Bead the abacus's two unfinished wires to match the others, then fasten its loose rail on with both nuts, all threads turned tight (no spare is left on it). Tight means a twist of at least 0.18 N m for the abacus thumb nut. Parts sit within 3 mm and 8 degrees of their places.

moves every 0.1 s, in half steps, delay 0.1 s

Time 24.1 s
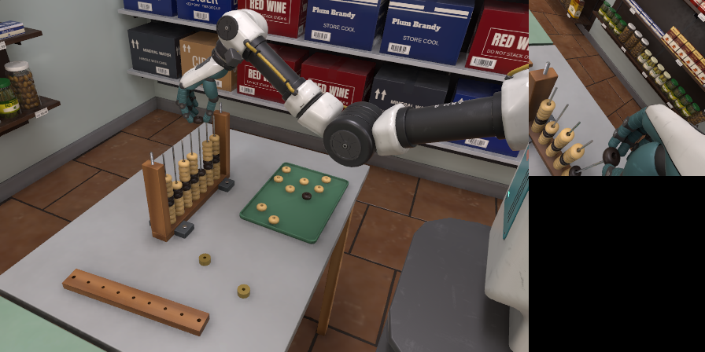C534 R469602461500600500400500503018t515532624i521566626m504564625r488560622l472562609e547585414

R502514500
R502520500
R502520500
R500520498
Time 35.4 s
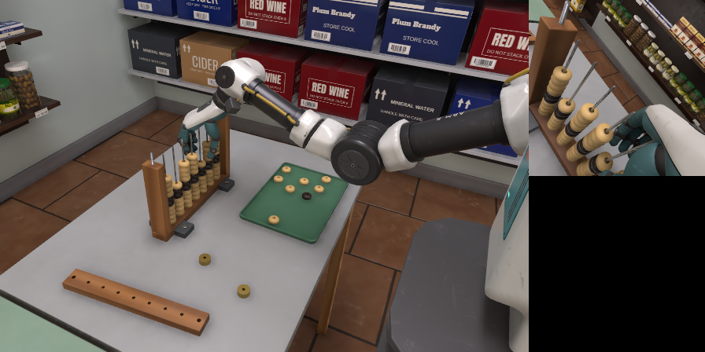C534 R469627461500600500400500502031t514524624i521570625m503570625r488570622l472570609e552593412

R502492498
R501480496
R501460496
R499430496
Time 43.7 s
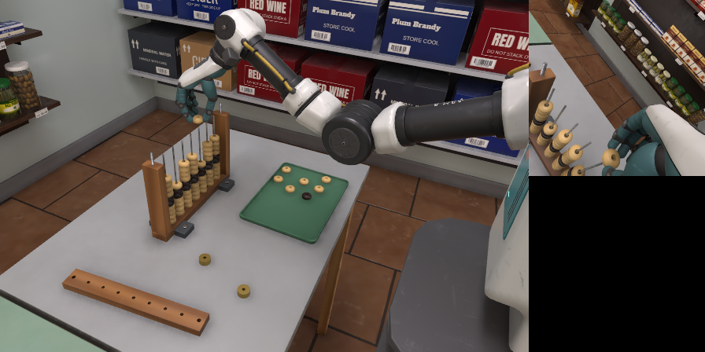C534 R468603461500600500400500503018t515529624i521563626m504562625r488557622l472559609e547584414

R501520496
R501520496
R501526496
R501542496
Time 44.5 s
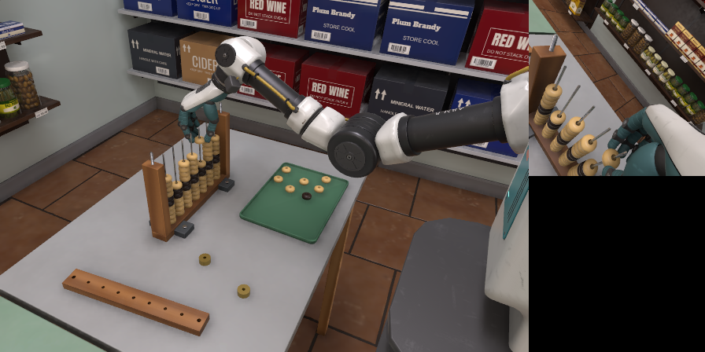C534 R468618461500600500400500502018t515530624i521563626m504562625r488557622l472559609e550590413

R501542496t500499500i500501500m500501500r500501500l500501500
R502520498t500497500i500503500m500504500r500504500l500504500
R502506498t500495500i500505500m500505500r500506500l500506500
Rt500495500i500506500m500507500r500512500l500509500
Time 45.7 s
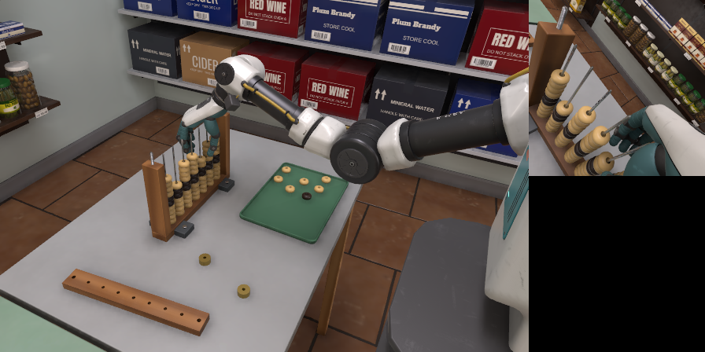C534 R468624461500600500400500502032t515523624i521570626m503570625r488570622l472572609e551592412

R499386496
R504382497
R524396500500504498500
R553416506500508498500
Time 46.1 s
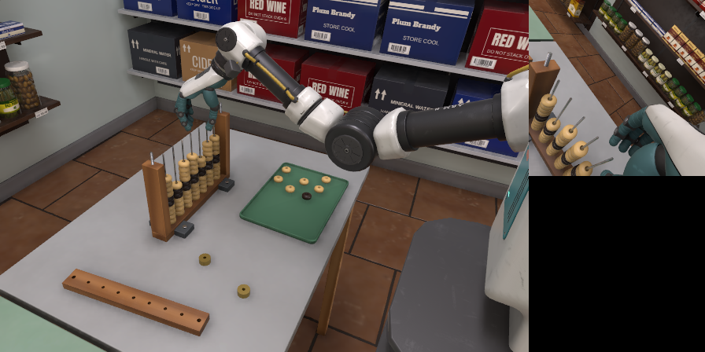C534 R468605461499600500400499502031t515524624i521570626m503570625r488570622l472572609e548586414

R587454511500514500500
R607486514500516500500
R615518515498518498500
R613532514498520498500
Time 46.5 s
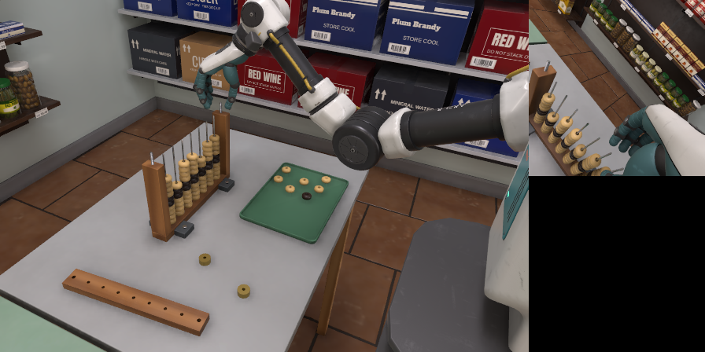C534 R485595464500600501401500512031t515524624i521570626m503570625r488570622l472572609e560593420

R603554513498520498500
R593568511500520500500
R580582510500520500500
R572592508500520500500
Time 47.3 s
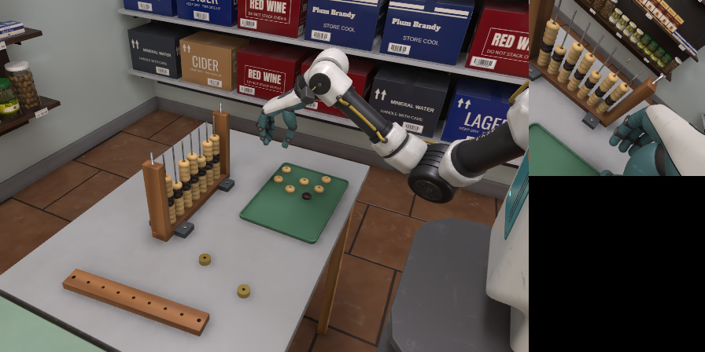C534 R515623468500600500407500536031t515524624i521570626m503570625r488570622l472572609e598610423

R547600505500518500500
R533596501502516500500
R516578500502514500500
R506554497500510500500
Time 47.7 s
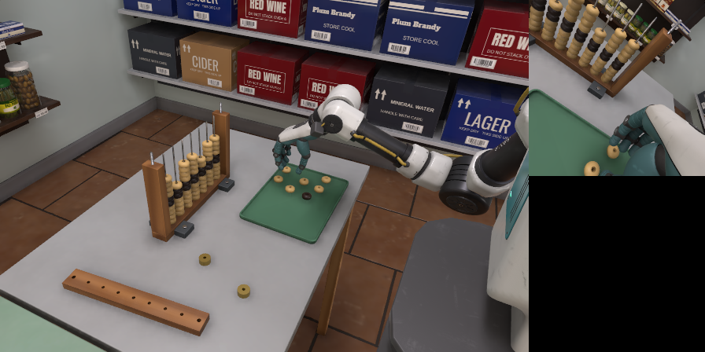C534 R525642470500600500411500546031t515524624i521570626m503570625r488570622l472572609e611614418

R500526498
hold
R500498498502500500500
hold
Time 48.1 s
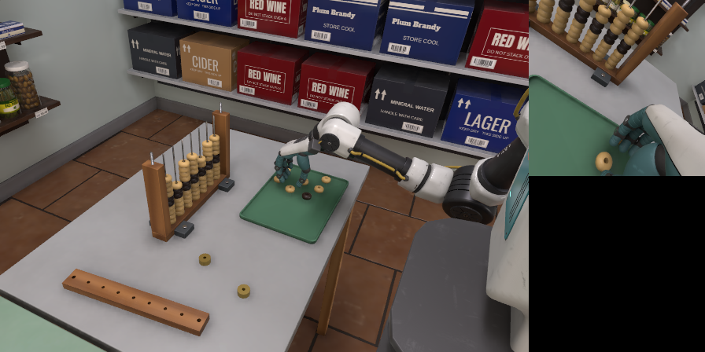C534 R526650470500600499414500550031t515524624i521570626m503570625r488570622l472572609e612617414

R500496498
hold
R500502498
R500514498
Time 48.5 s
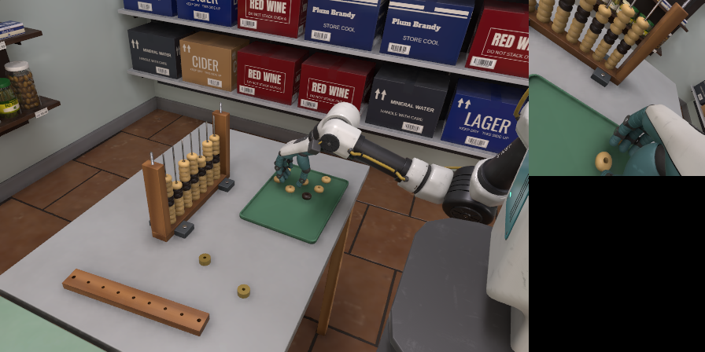C534 R526650470500600500414500550031t515524624i521570626m503570625r488570622l472572609e611617414

R500524498500500502500
R500528498
R500520498
R500510498
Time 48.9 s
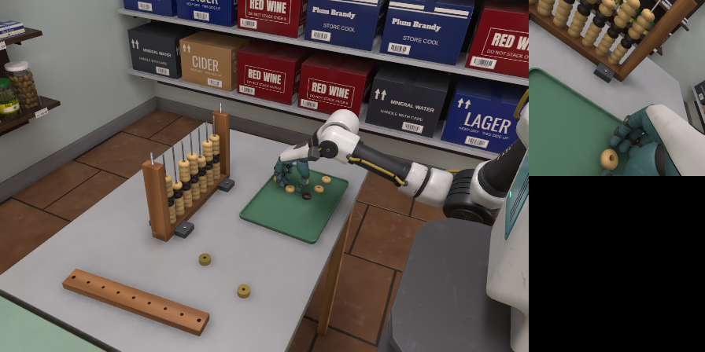C534 R526655470499600500414499550031t515524624i521570626m503570625r488570622l472572609e611618412

hold
hold
Rt500510500i500493500m501490500r500494500l500495500
hold
Rt500504500i500493499m500494500r500494500l500495500
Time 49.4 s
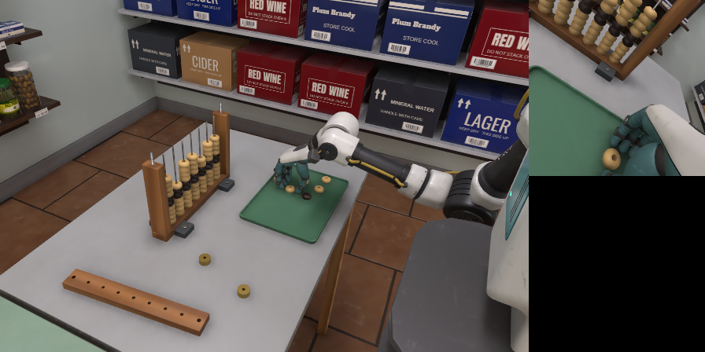C534 R525656470499600500414499550028t515526624i521569626m504568626r488569622l472571609e611618412

Ri500497499m500500499r500492500l500492500
Rt500505498i500495498m500499498
Rt501510497i499494498m500498499
Rt501512496i499493498m500497499
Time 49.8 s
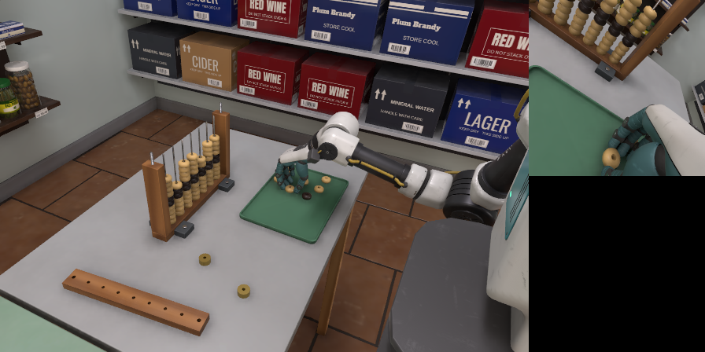C534 R526656470499600500414499550019t515529624i521565625m504563625r487559622l472561609e611618412

Rt501511497
hold
hold
R500480498
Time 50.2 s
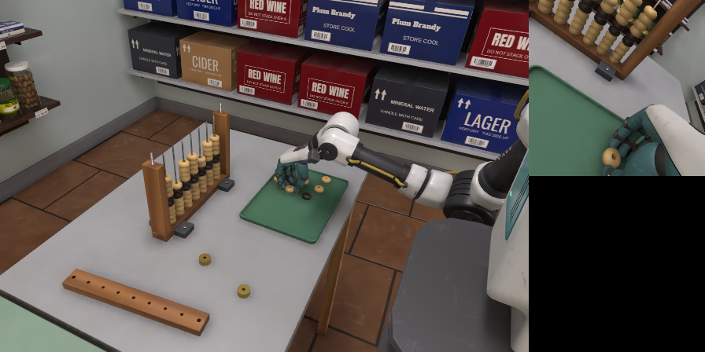C534 R526656470499600500414499550018t515530624i521565625m504563625r488558622l472561609e611618412

R498460498
R490428498500498500500
R481406495500494498500
R467392493500488498500
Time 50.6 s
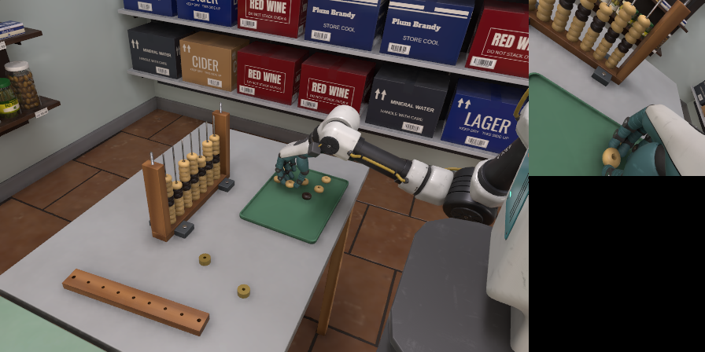C534 R525647470499600500413499550018t515530624i521565625m504563625r488558622l472561609e610616416

R452388491500482498500
R442390490500480500500
R440390489500480500500
R442392488500480500500
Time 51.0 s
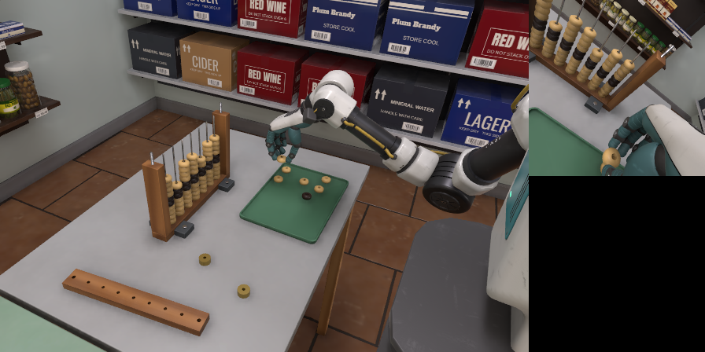C534 R516627469500600500408500540018t515530624i521565625m504563625r488558622l472561609e596612421

R442390488500480500500
R435394487500480500500
R429402486500478500500
R415416484500478500500
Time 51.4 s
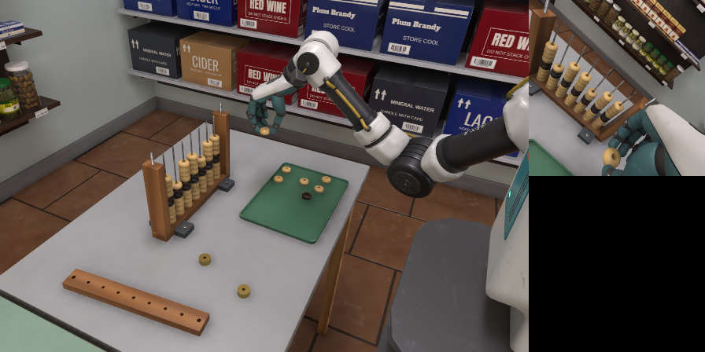C534 R505609467500600500404500529018t515530624i521565625m504563625r488558622l472561609e581606423

R402432482500478500500
R392454478500478502500
R388474478500478502500t500510497
R394498479502480502500
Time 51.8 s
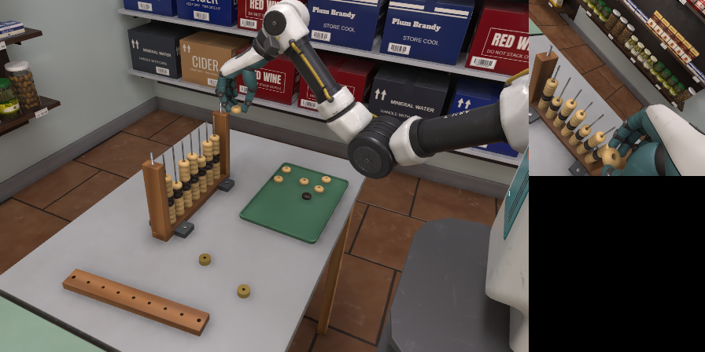C534 R487596464500600499401500514018t515530624i521565625m504563625r488558622l472561609e559593420

R406516481502484500500
R441532486
R475536494500496502500
R498526498
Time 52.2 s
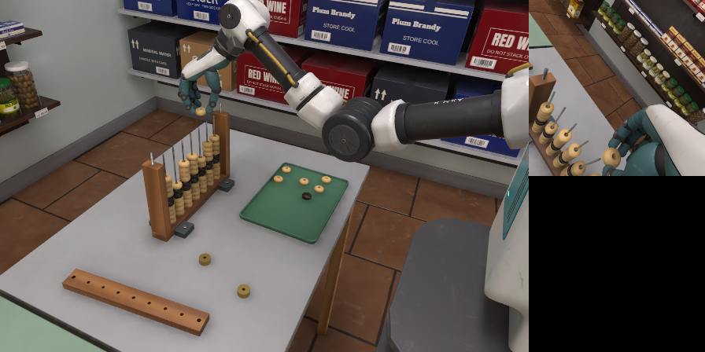C534 R469598461501600500400501503018t515531624i521565625m504563625r488558622l472561609e546582415

R502510500t500506499i500495499m500499500
hold
hold
Rm500498499
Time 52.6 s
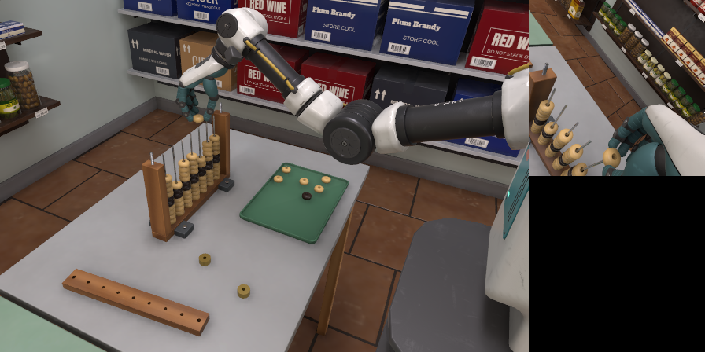C534 R469602461500600500400500502019t515530624i521565626m504563625r488558622l472561609e547584415

R501502496
R501512496
R502520498
R502520498
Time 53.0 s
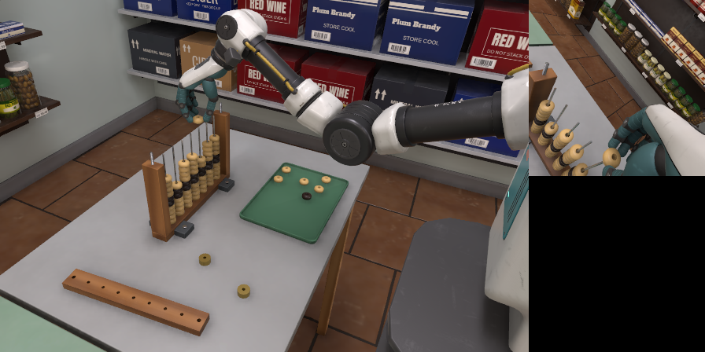C534 R468603461500600500400500502019t514530624i521565626m504563625r488558622l472561609e547584415

R502518498502502500500
R501518496
R501528496
R502544498
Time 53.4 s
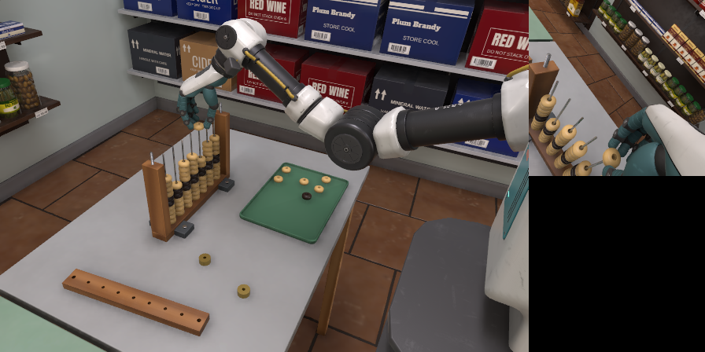C534 R468607461500600500400500503019t514530624i521565626m504563625r488558622l472561609e548586414

R502558498
R502564498
R501560496t501504499i500498499m500499500
R501548496t500501500i500499500m500499500
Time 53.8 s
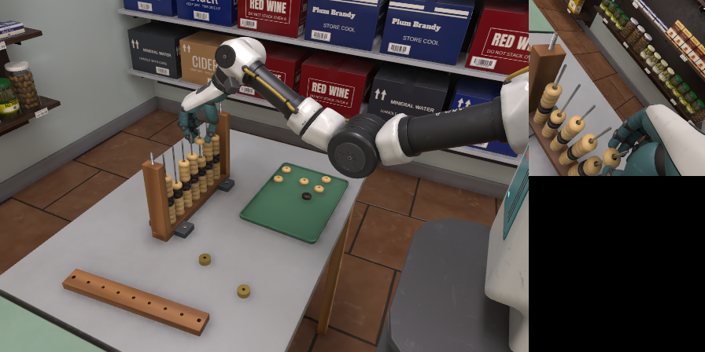C534 R469620461500600500400500503019t514530624i521565626m504563625r488558622l472561609e551591412

R502528498t500498500i500502500m500502500r500502500l500502500
R502512498t500496500i500504500m500504500r500505500l500505500
Rt500494500i500505500m500506500r500512500l500509500
Ri500503500r500509500l500509500
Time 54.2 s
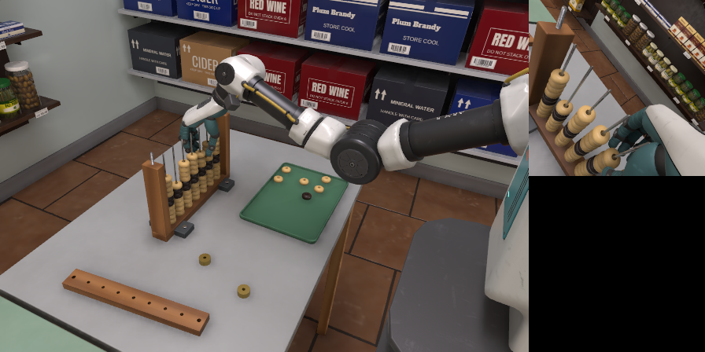C534 R469625461500600500400500503023t514528624i521567626m504565625r488560622l472563609e551592412

Rt500498500r500507500l500507500
hold
hold
R500480498
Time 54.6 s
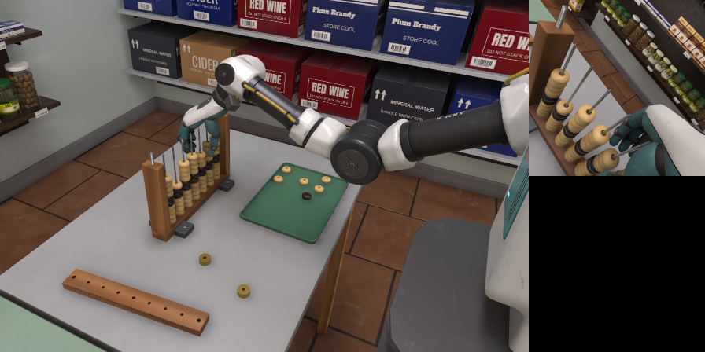C534 R469625461500600500400500503031t514524624i521570626m504570625r487570622l472572609e551592412

R500460498
R500430498
R501410496
R501392496
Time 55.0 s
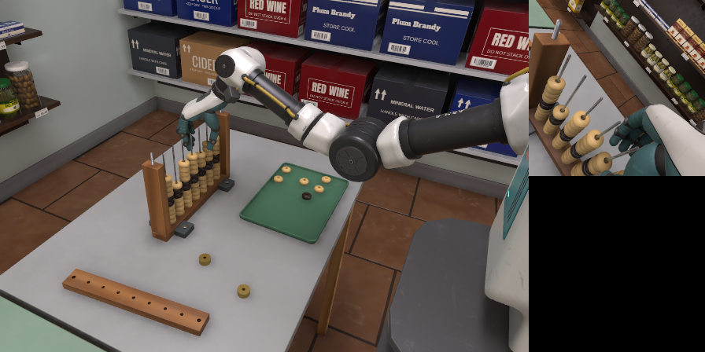C534 R468619461500600500400500503031t514524624i521570626m503570625r487570622l472572609e550591412

R506388497
R527400504
R552422512
R582456520
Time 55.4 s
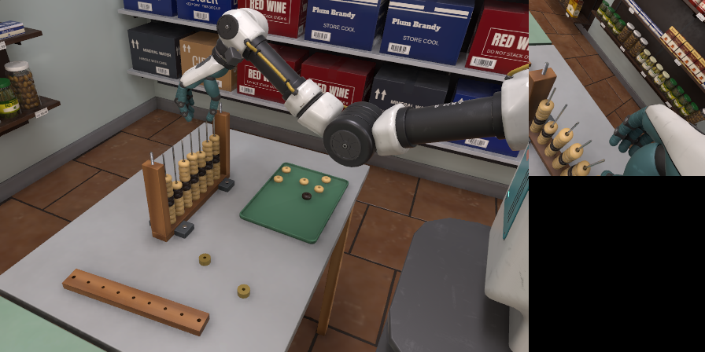C534 R470600462500600501400500503031t514524624i521570626m504570625r487570622l472572609e548584415

R601486526
R611508528
R611520526
R607534525
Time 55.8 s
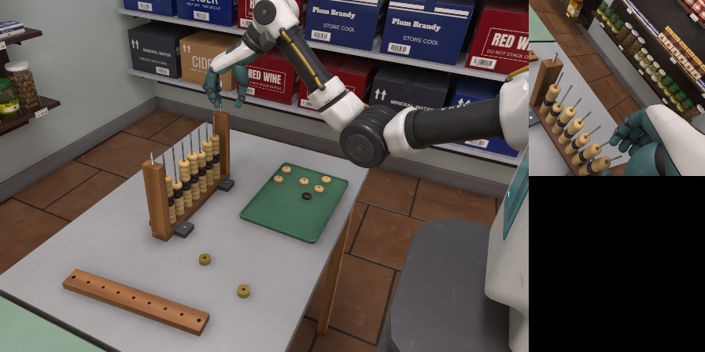C534 R487595467500600501400500503031t514524624i521570626m504570625r487570622l472572609e560591423

R598548522
R590562521
R582572520
R578580519
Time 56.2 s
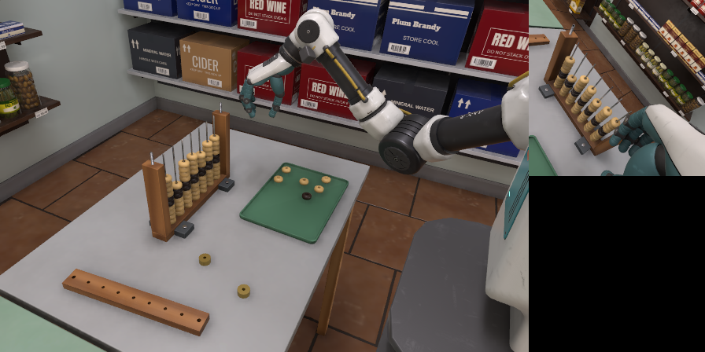C534 R507604472500600501400500503031t514524624i521570626m504570625r487570622l472572609e583598431

R573584517498500500500
R573586516
R571586516
R571588516
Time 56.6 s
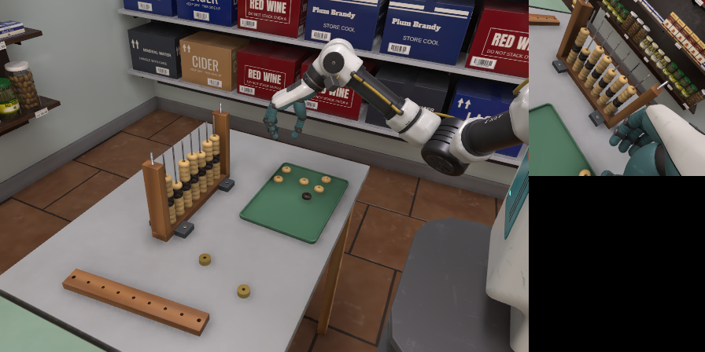C534 R521621475500600500400500503031t514524624i521570626m504570625r487570622l472572609e606600435

R565588515
R552590512
R535588507
R519574503
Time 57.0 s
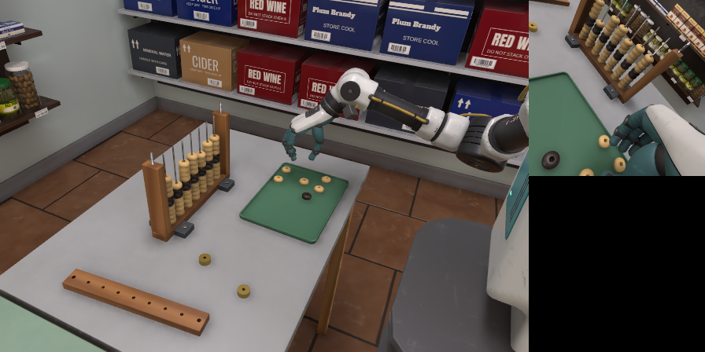C534 R533638479500600500400500503031t514524624i521570626m504570625r487570622l472572609e622598434

R506552499
R500524498
hold
R500496498
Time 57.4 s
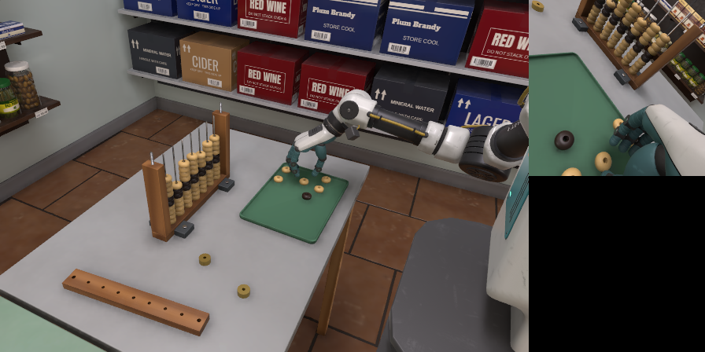C534 R536650479500600500400500503031t514524624i521570626m504570625r487570622l472572609e622602431

hold
hold
R500508498
R500520498
R499528496500500502500
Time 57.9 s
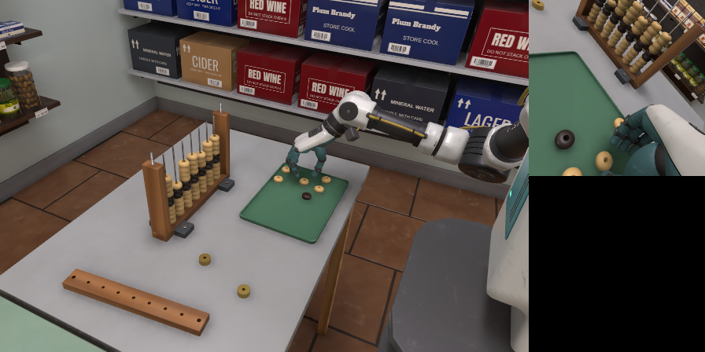C534 R536651479500600500400500503031t514524624i521570626m504570625r487570622l472572609e622602431

R499526496
R500516498
hold
R500498498
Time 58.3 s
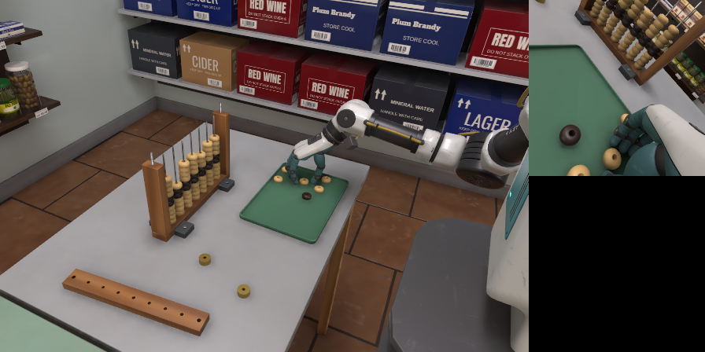C534 R536656479499600500400499503031t515524624i521570626m504570625r487570622l472572609e621605429

Rt500506500i500494500m500495500r500494500l501495500
hold
Ri500494500m500495500r500494500l500495500
Rt500505500i500494500m500494500r500494500l500495500
Rt500502500i500497500l500495500
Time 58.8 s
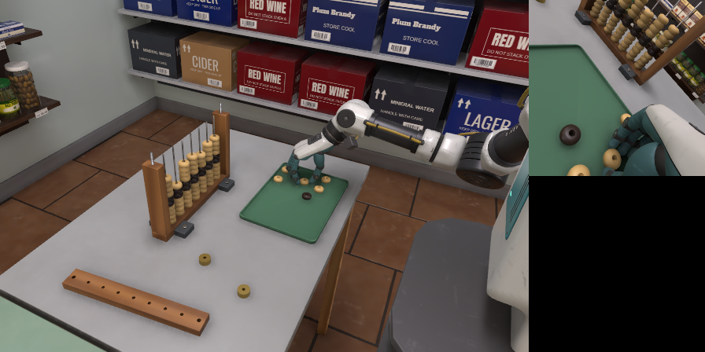C534 R536656479499600500400499503022t515528624i521565626m504565625r487565622l473568609e621605429

Rt501504499i500497499m501500499r500495499l500494500
Rt501509497i499496498m501501499
Rt502513497i499494498m500500499
Rt501511497m500498499
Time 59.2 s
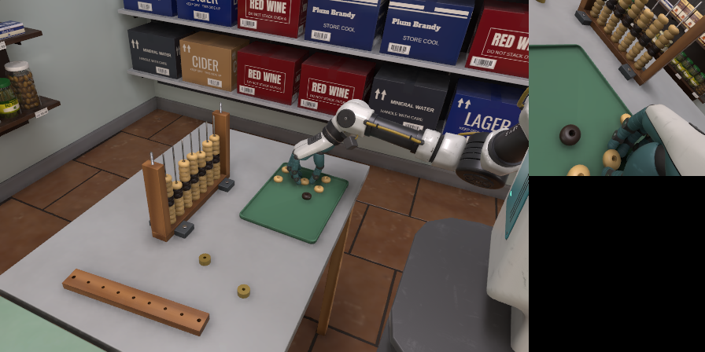C534 R536656479499600500400499503019t515529624i521563626m504563625r487559621l472561609e621605429

Rt501511497i500492498m500496499r500499500l500499500
Rt501510497
hold
hold
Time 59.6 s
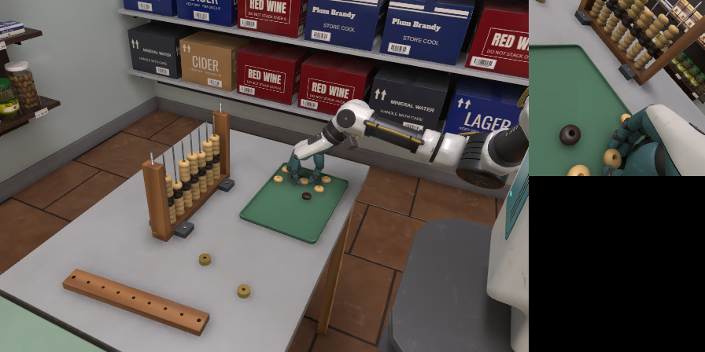C534 R536656479499600500400499503018t515530624i521563626m504563625r487558621l472560609e621605429

R500482498
R498462498
R492432497502500498500
R481410493
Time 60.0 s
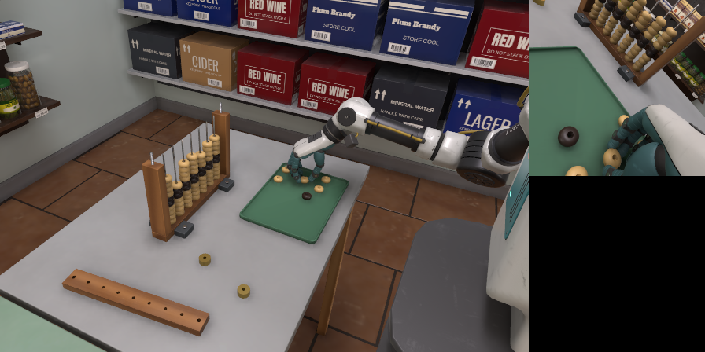C534 R536653479499600500400499503018t515530624i522563626m504563625r487557621l472560609e621604430

R462398487
R445398484
R432402480
R430402478
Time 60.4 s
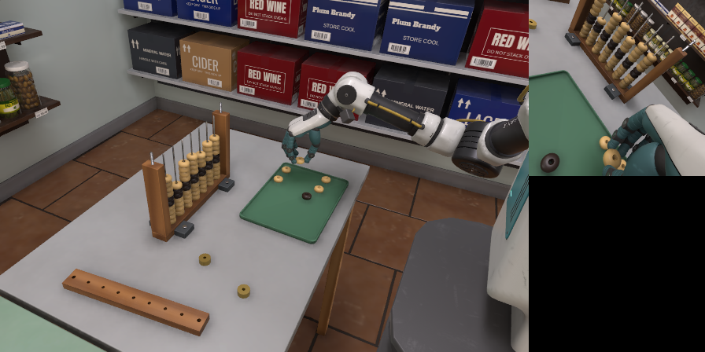C534 R529636478500600500400500503018t514530624i522563626m504563625r487557621l472560609e617601433

R430402478
R432402480
R430402478
R430404478
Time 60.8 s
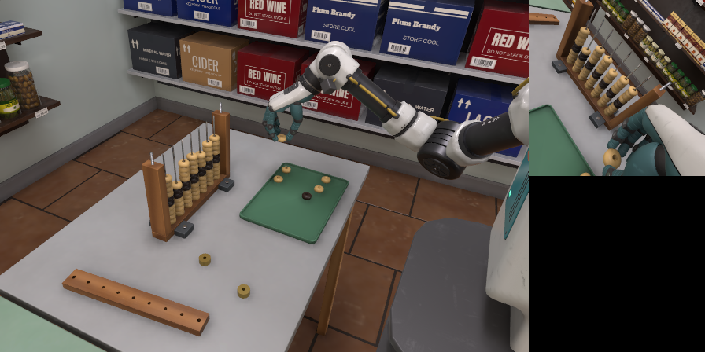C534 R514615474500600500400500503018t514530624i522563626m504563625r487557621l472560609e593601432

R422412475500498500500
R415422474
R405440470
R398454469
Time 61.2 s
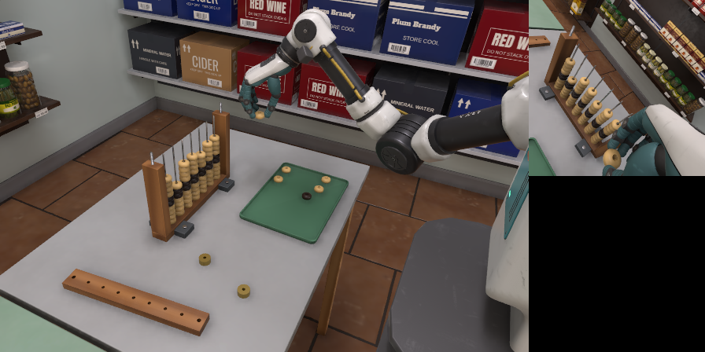C534 R499599469500600500400500502018t514530624i522563626m504563625r487557621l472560609e569594427

R392472465
R392484465
R400504468
R415520472
